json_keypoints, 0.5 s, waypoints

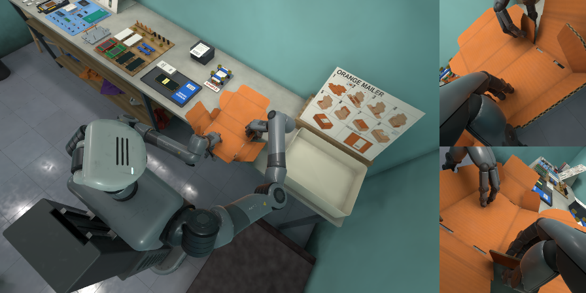R 636 -138 845, -6 0 -100, 0 100 0, 18, tips 17 31 123, 25 64 124, 6 67 125, -14 67 121. L 461 -10 818, 1 0 -100, -100 -2 -1, 96, tips 17 13 122, 29 -106 123, 6 -107 124, -18 -107 121. Base. Camera 55 -236 1775, 41 19 -89, 59 -80 10
{"right": {"points": [643.0, -138.4, 964.9, 636.0, -157.5, 845.1, 635.9, -119.3, 845.1], "thumb": [17.2, 30.6, 122.9], "index": [25.1, 64.0, 124.4], "middle": [5.6, 66.5, 124.7], "ring": [-14.3, 66.8, 121.2]}, "left": {"points": [459.7, -10.3, 937.6, 402.7, -10.9, 817.1, 518.7, -9.1, 818.0], "thumb": [17.4, 13.0, 121.8], "index": [29.1, -106.5, 123.3], "middle": [5.6, -107.3, 124.2], "ring": [-18.0, -107.3, 120.9]}, "base": [0.0, 0.0, 0.000]}

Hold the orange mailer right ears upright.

{"right": {"points": [643.5, -139.3, 963.5, 637.6, -156.3, 843.5, 637.6, -120.7, 843.7], "thumb": [16.9, 31.3, 123.0], "index": [25.1, 62.0, 123.9], "middle": [5.6, 64.6, 124.1], "ring": [-14.3, 63.2, 121.2]}, "left": {"points": [462.8, -9.6, 929.0, 402.8, -9.7, 810.0, 518.7, -9.0, 808.0], "index": [29.2, -106.5, 122.7], "middle": [5.6, -109.9, 124.7], "ring": [-18.3, -107.3, 120.8]}}
